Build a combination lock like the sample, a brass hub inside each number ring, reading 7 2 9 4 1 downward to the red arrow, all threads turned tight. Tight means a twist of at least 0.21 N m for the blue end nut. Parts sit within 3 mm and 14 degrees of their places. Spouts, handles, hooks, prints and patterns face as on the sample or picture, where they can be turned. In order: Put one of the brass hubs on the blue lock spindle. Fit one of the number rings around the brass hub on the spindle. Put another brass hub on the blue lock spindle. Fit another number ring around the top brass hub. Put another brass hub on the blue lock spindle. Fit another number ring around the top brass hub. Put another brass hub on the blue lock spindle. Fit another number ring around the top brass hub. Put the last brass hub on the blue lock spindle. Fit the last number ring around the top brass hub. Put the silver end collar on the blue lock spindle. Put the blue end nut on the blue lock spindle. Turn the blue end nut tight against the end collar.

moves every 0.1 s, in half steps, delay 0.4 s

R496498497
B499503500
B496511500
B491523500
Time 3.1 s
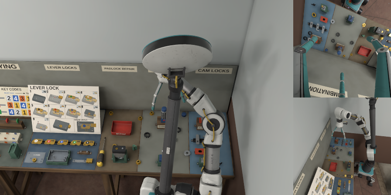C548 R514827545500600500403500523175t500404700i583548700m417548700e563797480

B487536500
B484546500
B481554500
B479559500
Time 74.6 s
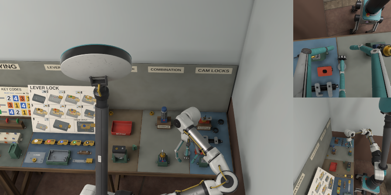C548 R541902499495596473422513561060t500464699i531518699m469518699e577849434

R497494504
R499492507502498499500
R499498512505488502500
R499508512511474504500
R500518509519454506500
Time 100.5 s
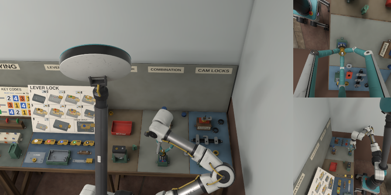C548 R508888501500600504546497589018t500486699i513508699m486508699e571834436

hold
hold
R497498499502502499500t500504499i493496498m507497498
R497498499502504499500t500501499i498499499m502499499
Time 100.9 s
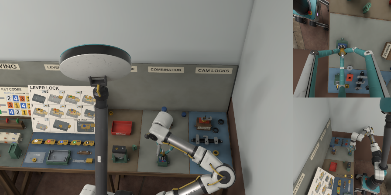C548 R508890501500600504546497589018t500486699i513508699m486508699e572836436

Rt500499500i501500500m499500500
R499492498t500499500i501501500m499501500
R499480498t500498500i501501500m498501500
R499464498t500498500i502501500m498501500e496488495
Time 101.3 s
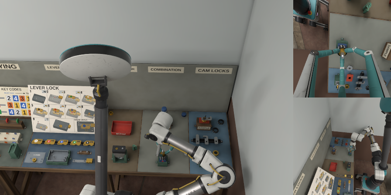C548 R508890501500600504547496588019t500486699i513508699m486508699e572836436

R501444502500502500500t500494500i505503500m495503500e491478495
R510428506t500488500i510505500m491505500
R534426524500506500500t500484500i513507500m487507500
R563434543498508501500t500487500i511506500m490506500
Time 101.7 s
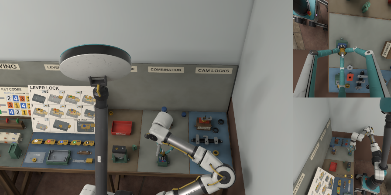C548 R508888502500600504548496588023t500483699i515509699m483510699e572835436

R590448561498514501500
R608462572498516501500
R617472577499520498500e502514517
R620478577499524498500e498508519
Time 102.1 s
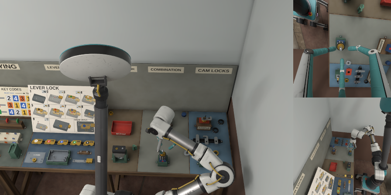C548 R515877506500600504550497586057t500465699i530517699m470517699e570832436

R620484577499526498500e494504525
R621488579499526498500
R621492579501526497500
R621496579501526497500
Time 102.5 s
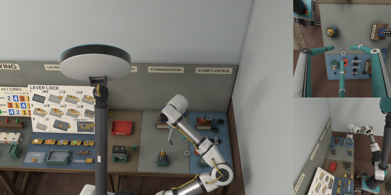C548 R530873516499600503558498581059t500464699i531518699m469518699e570833438

R621502579501526497500
R621506579499528498500e473502560
R619512580499528498500e465498570
R618516578499526498500
